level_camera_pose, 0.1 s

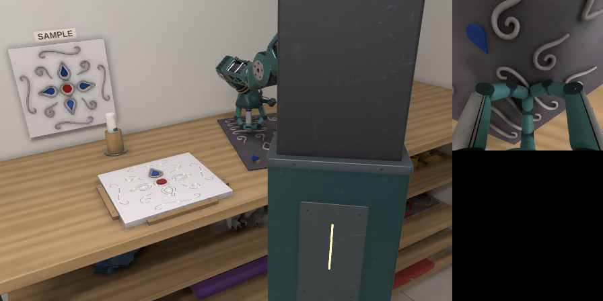R 61 533 1340, 1 100 0, -92 0 -39, 4, tips 0 -9 135, 12 7 137, -7 4 136. Base. Camera 538, -2 41 91, 100 4 0
R515633585501600500408500461004t500500500i500500500m500500500 B500500500

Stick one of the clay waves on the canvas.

R515633585501600500408500461000t500502499i494496496m504498496
